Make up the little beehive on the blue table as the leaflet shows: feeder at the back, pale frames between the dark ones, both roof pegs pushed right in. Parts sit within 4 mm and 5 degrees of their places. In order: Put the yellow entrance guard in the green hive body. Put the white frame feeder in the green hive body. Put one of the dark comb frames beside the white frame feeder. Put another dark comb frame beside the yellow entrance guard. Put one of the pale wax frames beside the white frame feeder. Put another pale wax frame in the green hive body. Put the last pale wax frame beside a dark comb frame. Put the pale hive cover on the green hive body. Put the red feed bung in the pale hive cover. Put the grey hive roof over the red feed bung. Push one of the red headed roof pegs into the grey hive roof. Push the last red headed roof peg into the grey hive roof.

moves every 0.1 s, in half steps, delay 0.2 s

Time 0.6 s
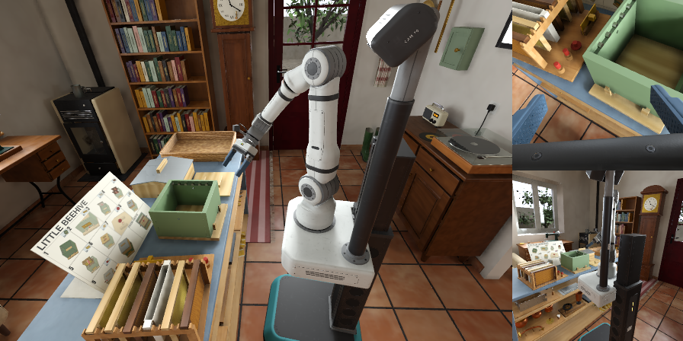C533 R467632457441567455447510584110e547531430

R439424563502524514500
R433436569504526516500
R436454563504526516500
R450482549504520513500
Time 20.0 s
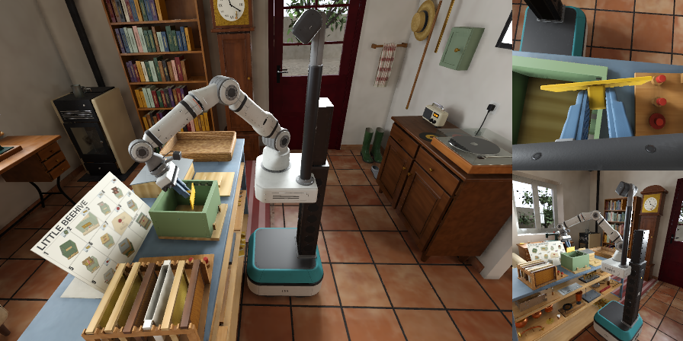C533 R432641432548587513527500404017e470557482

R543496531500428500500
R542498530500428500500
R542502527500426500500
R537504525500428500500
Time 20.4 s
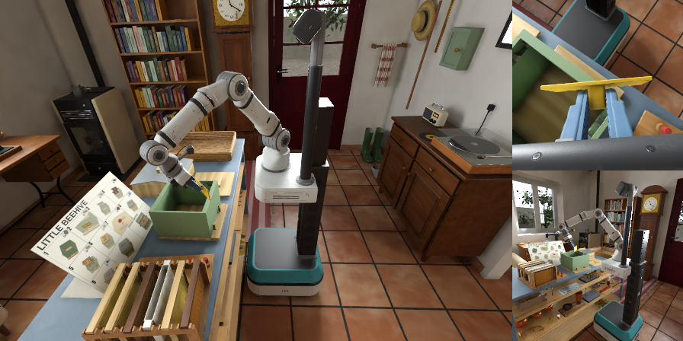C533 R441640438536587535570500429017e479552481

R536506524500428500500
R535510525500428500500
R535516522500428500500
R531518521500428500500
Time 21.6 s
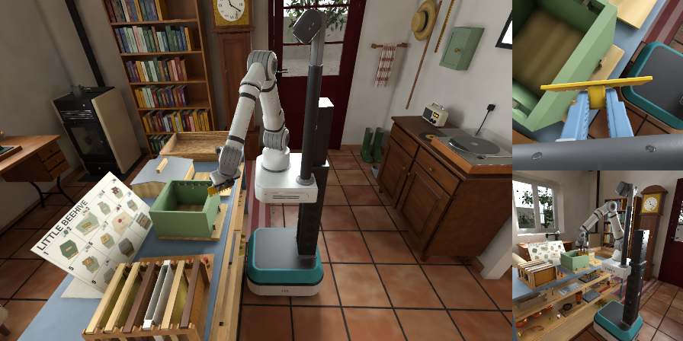C533 R460652450466587537575500566017e506538492

R501564510500428500500
R491576511500430500500
R474586511500442500500
R462584509499458499500
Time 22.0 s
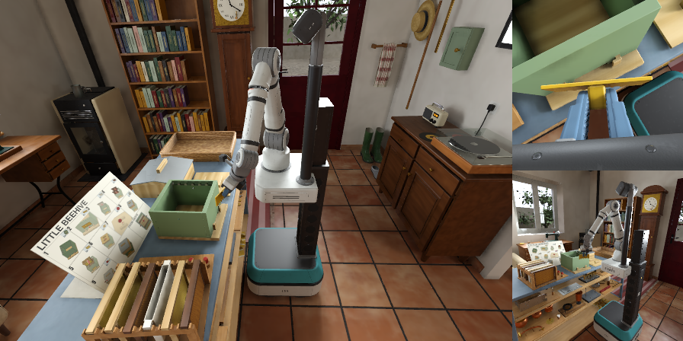C533 R461663452453586517533500594017e507538492

R460570507499476499500
R469550505
R482526501499498501500
hold
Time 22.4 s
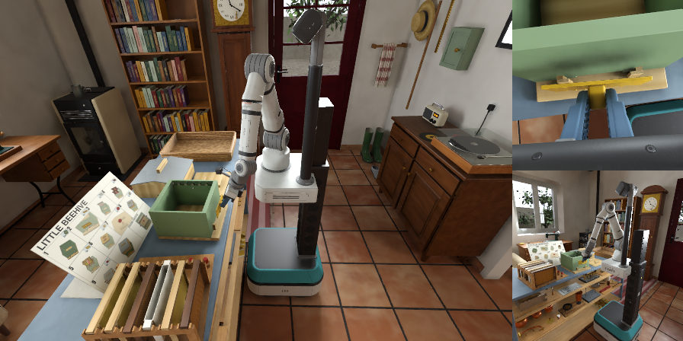C533 R455679454451587504508500600017e499543484

hold
hold
hold
R497500500499500501500
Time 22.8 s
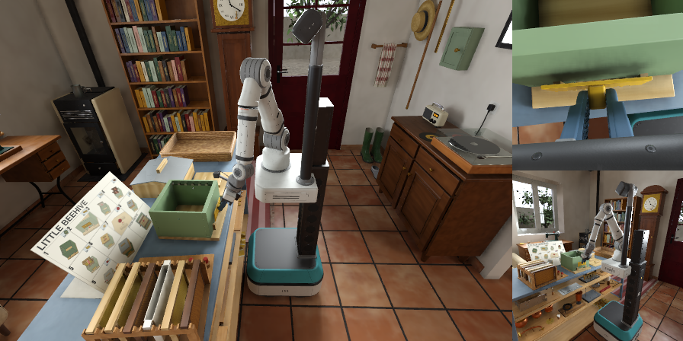C533 R453681454450587503507500600017e498544483

R496500501
R494502503496498501500
R494502503494498503500
R494502503494500503500
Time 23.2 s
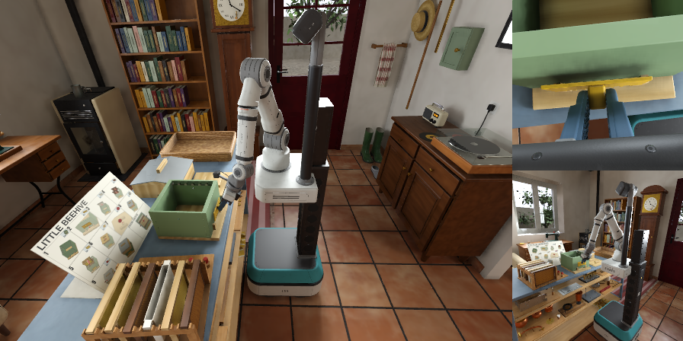C533 R453681454450587502507502600017e498544483

R494500503496500501500
R494500503496500501500
R494500503496500501500
R494504503
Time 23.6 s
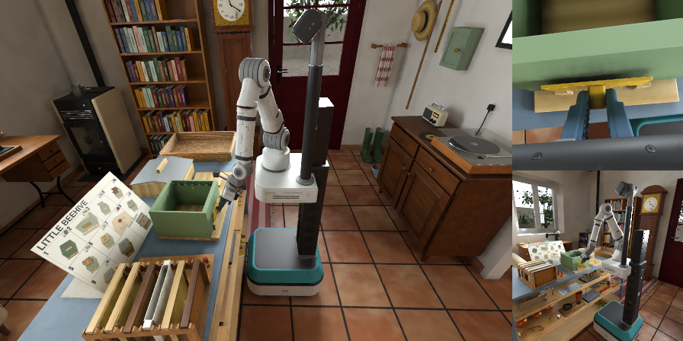C533 R451682455449586499507506600017e497544483

R493508501499500501500
R494510500
R497510500
R499508501
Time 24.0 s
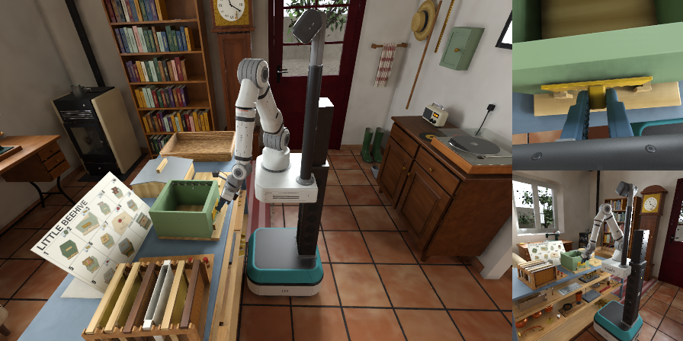C533 R451683455449586498507506600017e495545482

R500506503
R500504506
R501502504501500499500
hold
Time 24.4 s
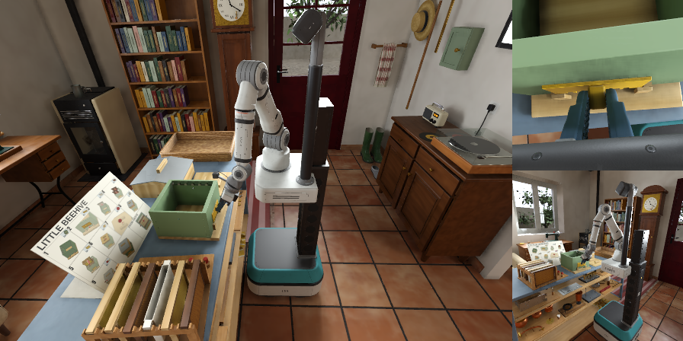C533 R450685456448586498507507600017e494546481

R500500500503500500500
R500502500503500500500
R499502499503500500500
R500502500504500499500
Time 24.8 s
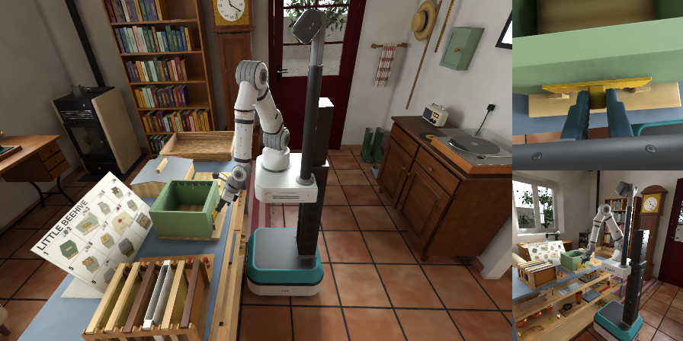C533 R450685456449586499507505600017e494546481

hold
R501502499503500500500
R500502500503500500500
R500502500504500499500
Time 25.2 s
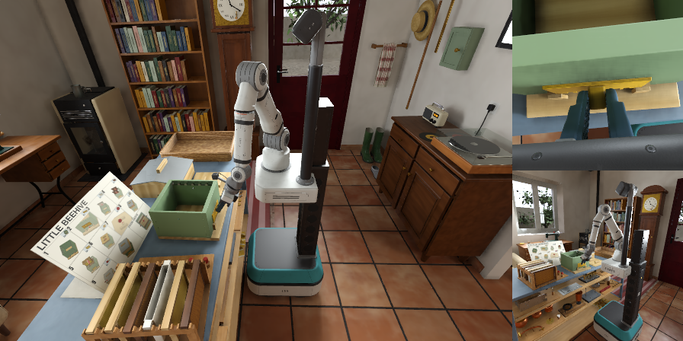C533 R450685456449586501506503600017e494546480

hold
R500502500504500499500
hold
hold
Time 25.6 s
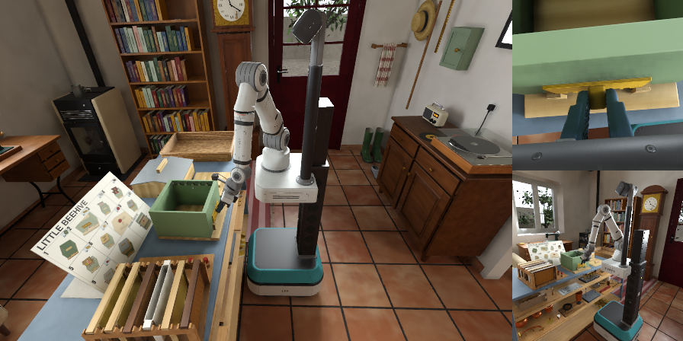C533 R450686455449586503506501600017e494547479

R500500500
hold
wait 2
R500502500500500503500
R501504499500500506500
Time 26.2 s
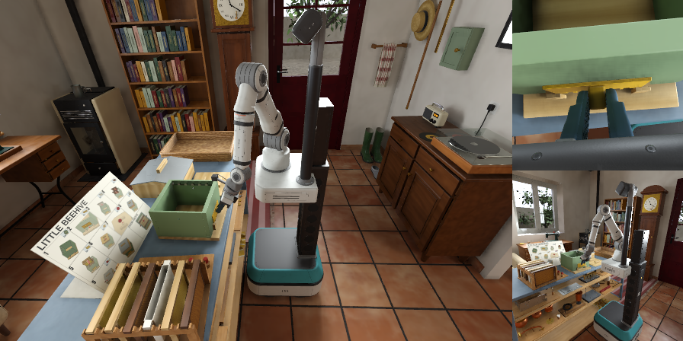C533 R450686455450586504506500600017e494547479

R501504499501500507500
R500504500
R500508500500500503500
R500510500
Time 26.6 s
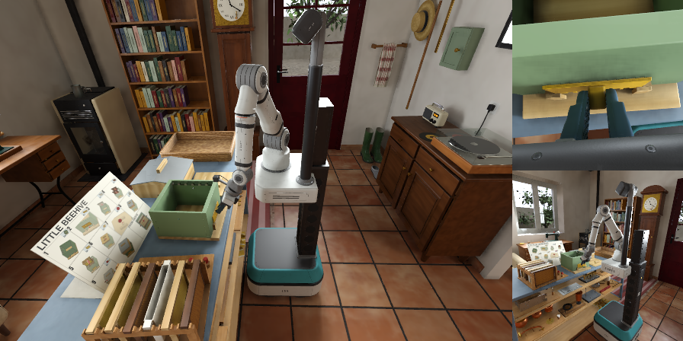C533 R450687455447584504506499600017e494548477

R500512500
R500512500
R499512501
R499512499
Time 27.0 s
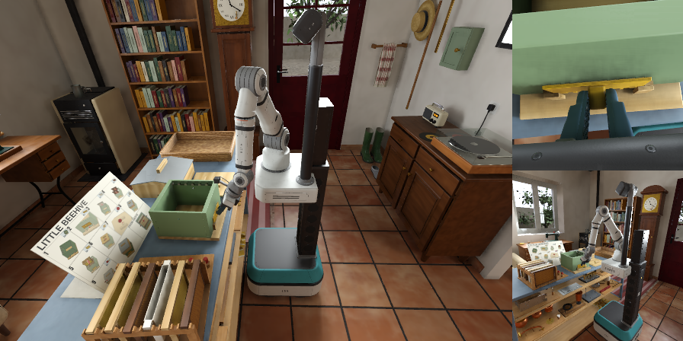C533 R450689455446584504507499600017e493550475

R500512500
R500512500
R500508500
hold
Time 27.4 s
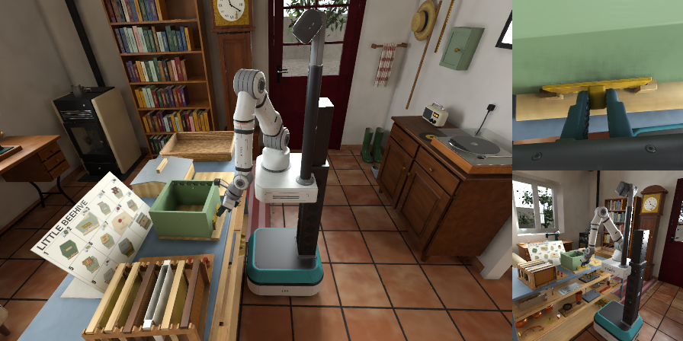C533 R450692455446584504506500600017e492552472

hold
R500500500500500500500
hold
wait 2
R500500500500500500523
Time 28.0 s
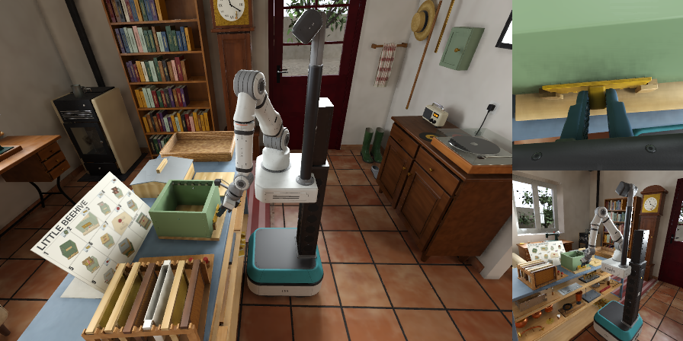C533 R450692455445584504506500600017e492552472

hold
hold
hold
hold
hold
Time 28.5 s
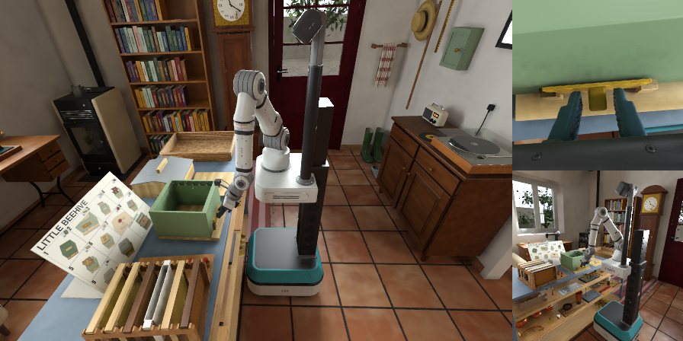C533 R450692455445584504506500600040e492552472

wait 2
R513488499500500497500
R528474498500500497478
R543452490494504500500
R547440480486510502500
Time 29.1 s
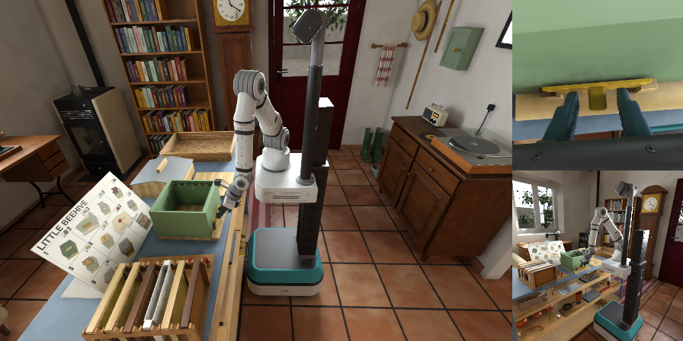C533 R452690455446584504506500600040e494550474

R536438466474526502500
R520442457466540499500
R506452451461552496500
R499460452461558493500
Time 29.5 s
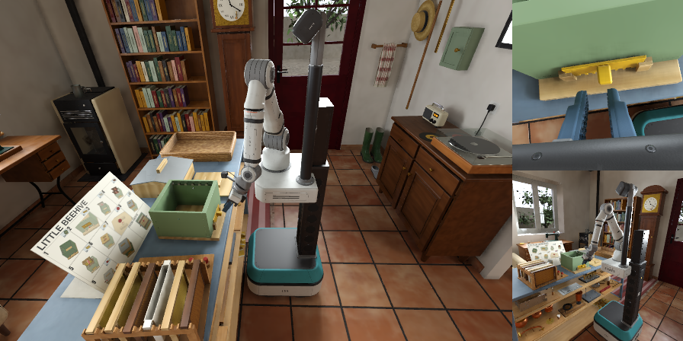C533 R460679450445584500518512598018e504543483

R496466452462560492500
R492468450463560490500
R489472453463558490500
R487474454465558489500
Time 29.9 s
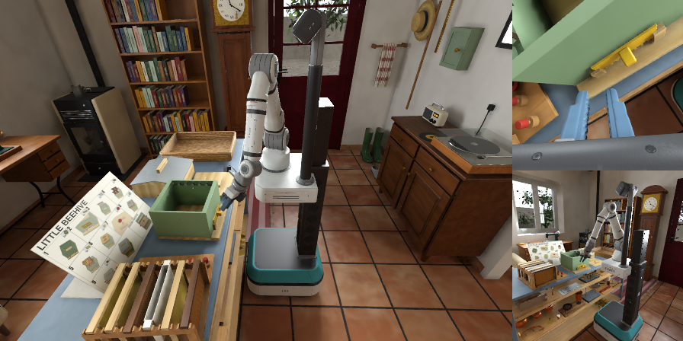C533 R459671440449586498554534576018e506541486

R487476454465560486500
R487476452465560486500
R486478453466560485500
R486480453466558485500
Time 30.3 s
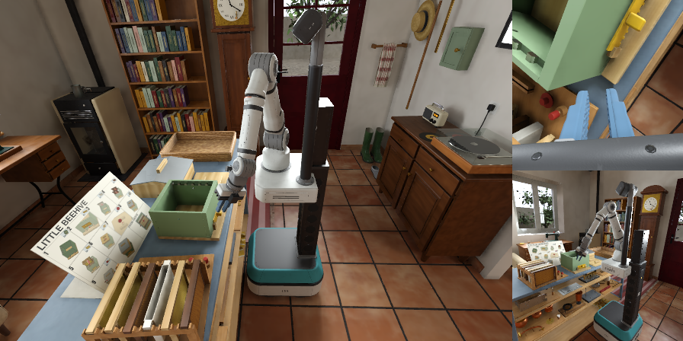C533 R457666431455589497582543538018e504541487

R484482454467560482500
R483482453468560481500
R484482451468560481500
R483482450469558479500
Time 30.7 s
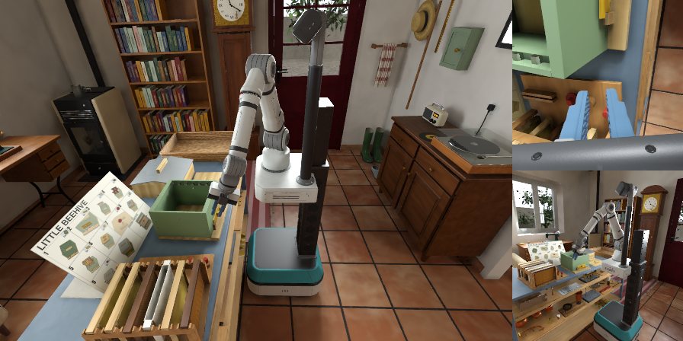C533 R454662422463593493593536491018e502542485

R484482451468558478500
R483482450470558476500
R482484449471558475500
R482484449470558474500
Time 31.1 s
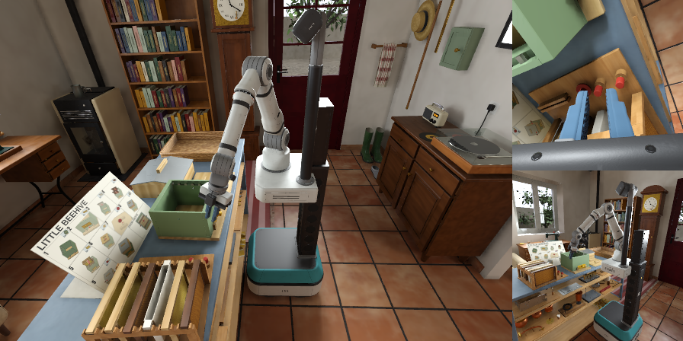C533 R450658412473595486584516448018e498544484

R480486450471558472500
R480484450471558472500
R480486447473556471500
R479486446473556468500
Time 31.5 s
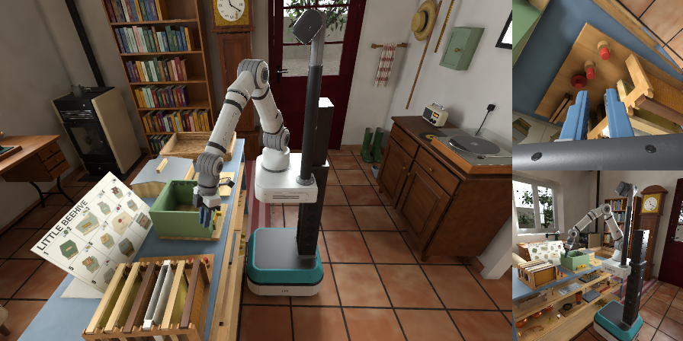C533 R447655401483596476556490418018e494546481

R479486446473556465500
R478488447473556465500
R476488446474556464500
R476488446476554462500
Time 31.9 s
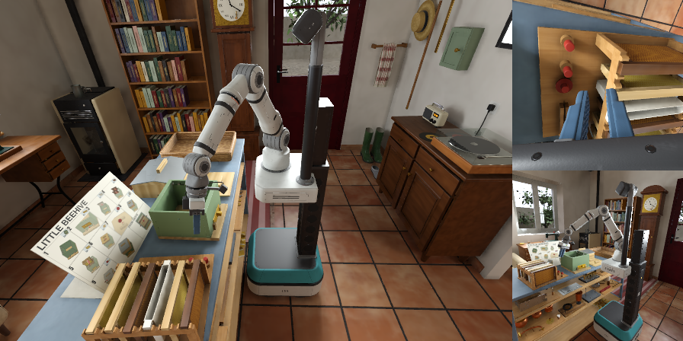C533 R442652391492593463515465408018e489549478

R476488446476552462500
R476490446476552462500
R475492444476552460500
R475492444476552457500
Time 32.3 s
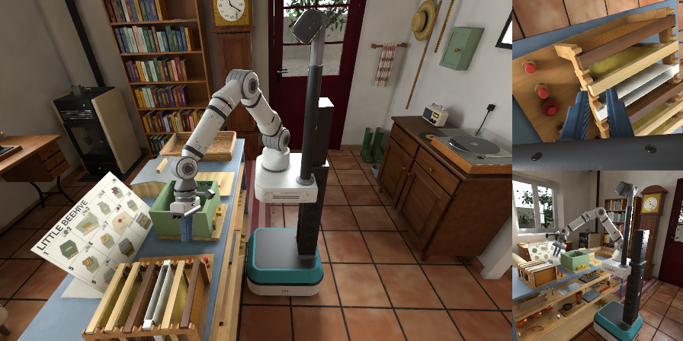C533 R437650380499587450471452417018e484554475

R473496445476550457500
R473496445477548455500
R472498444476548454500
R471502443477546453500
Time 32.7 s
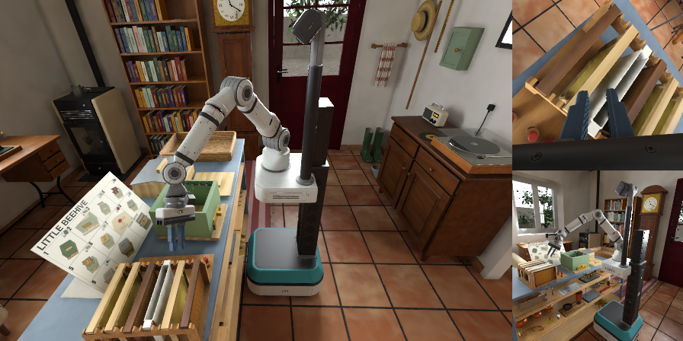C533 R432649369503577436431455443018e478560471

R469508444479546451500
R470516445479544451500
R473534451482542454500
R477550458486534459500
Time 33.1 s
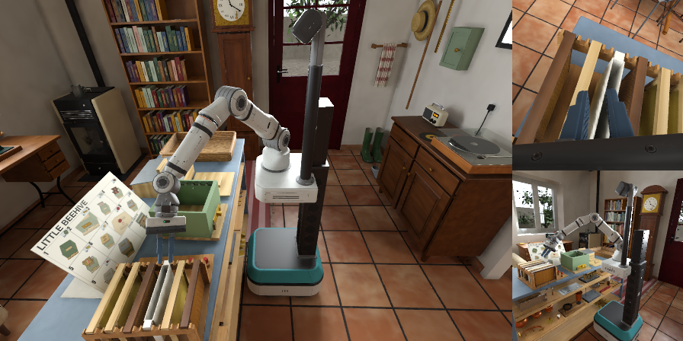C533 R426650357504566425406477475018e473568465

R485556473492522471500
R493550487
R501528499
hold
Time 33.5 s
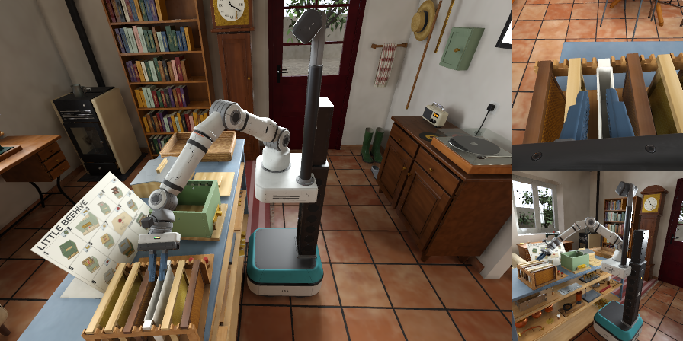C533 R422661350503559419400501497018e468577460

R501500501500500500500
hold
hold
R500510500500496500500
R499522501499494501500
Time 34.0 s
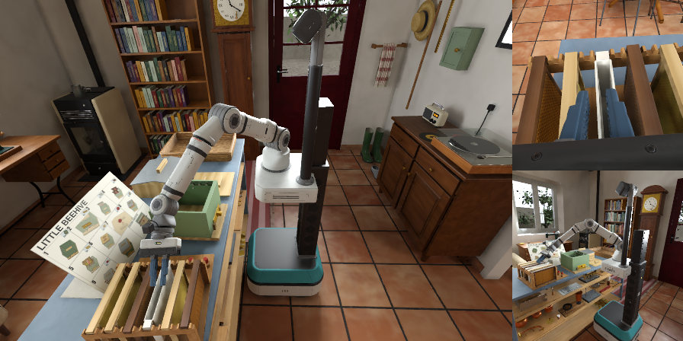C533 R422662350503558419400500497018e468578460

R499534501
R499534501499496501500
R500532500500498500500
R500528500
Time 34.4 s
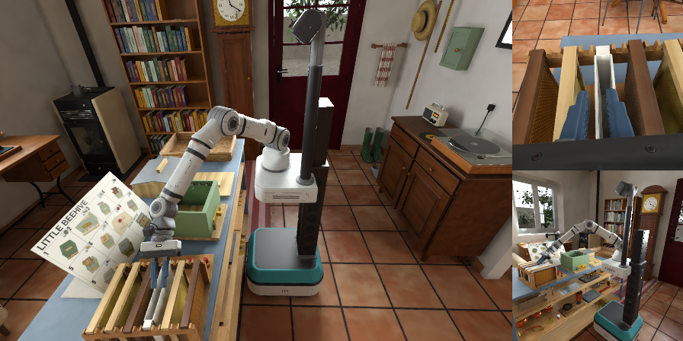C533 R422667350505558419400500494018e466581459

R500520500
hold
hold
R500500500500500500482
